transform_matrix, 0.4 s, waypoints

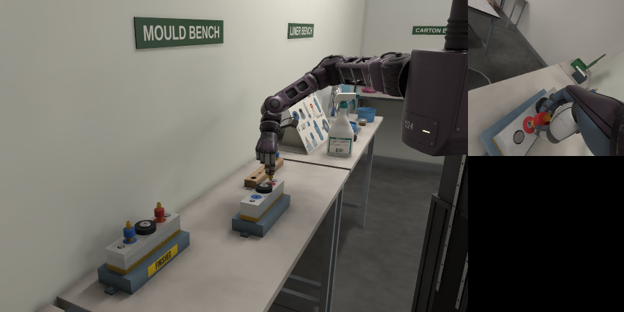R 370 -328 139, 0 0 -100, 39 92 0, 19, tips 13 23 104, 20 54 105, 5 54 105, -9 35 47, -18 35 43. Base. Camera 703 755 559, -19 -93 -32, -98 19 0
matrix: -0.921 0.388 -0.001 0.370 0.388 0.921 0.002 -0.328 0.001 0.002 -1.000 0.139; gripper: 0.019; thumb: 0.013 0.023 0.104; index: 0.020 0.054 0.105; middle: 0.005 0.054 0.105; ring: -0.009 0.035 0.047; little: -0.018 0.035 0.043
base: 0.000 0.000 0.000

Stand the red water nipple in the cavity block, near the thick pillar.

matrix: -0.925 0.380 0.008 0.369 0.380 0.925 -0.003 -0.326 -0.008 0.001 -1.000 0.135; gripper: 0.004; thumb: 0.014 0.034 0.102; index: 0.019 0.048 0.104; middle: 0.005 0.049 0.103; little: -0.018 0.035 0.042
